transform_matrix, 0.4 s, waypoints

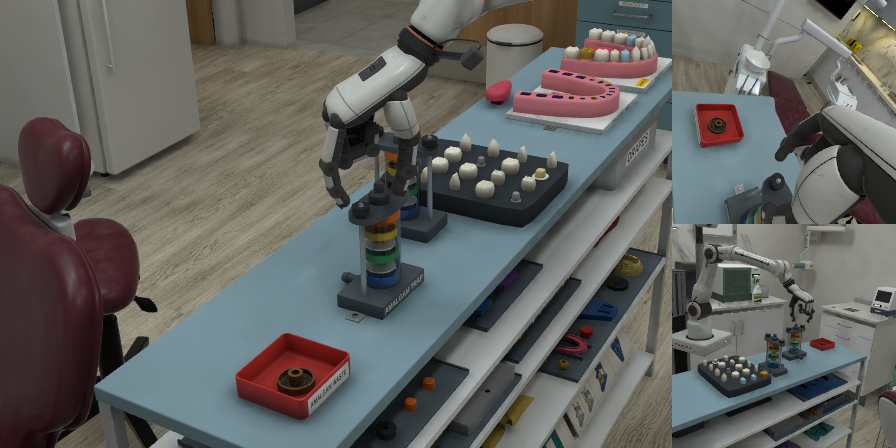R 706 61 204, -1 0 -100, 95 31 -1, 35, tips 21 26 177, 34 107 178, 8 57 91, -14 57 93, -30 55 84. Base. Camera 558 1311 802, 14 -88 -46, -99 -13 -5
matrix: -0.307 0.952 -0.007 0.706 0.952 0.307 -0.004 0.061 -0.001 -0.008 -1.000 0.204; gripper: 0.035; thumb: 0.021 0.026 0.177; index: 0.034 0.107 0.178; middle: 0.008 0.057 0.091; ring: -0.014 0.057 0.093; little: -0.030 0.055 0.084
base: 0.000 0.000 0.000

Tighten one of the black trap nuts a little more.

matrix: -0.422 0.907 0.001 0.718 0.907 0.422 0.000 0.057 -0.001 0.001 -1.000 0.204; index: 0.034 0.108 0.178; middle: 0.008 0.057 0.092; little: -0.030 0.056 0.084
base: 0.000 0.000 0.001
